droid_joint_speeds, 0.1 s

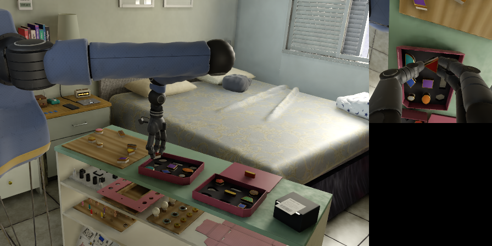R joints 95 46 -115 115 -70 -5 147, 654 -262 76, -1 0 -100, 98 18 -1, 30, tips 0 -26 177, 15 26 179, -15 26 178. Torso joints 780. Base. Camera -598 -1172 798, 80 49 -35, 53 -84 5

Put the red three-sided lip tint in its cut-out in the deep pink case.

[-0.02, 0.02, -0.01, -0.01, 0.02, -0.02, -0.04, 0.90, 0.000, 0.000, 0.000, 0.000, 0.000, 0.000, 0.000, 0.000, 0.000, 0.000, 0.000, 0.000, 0.00]
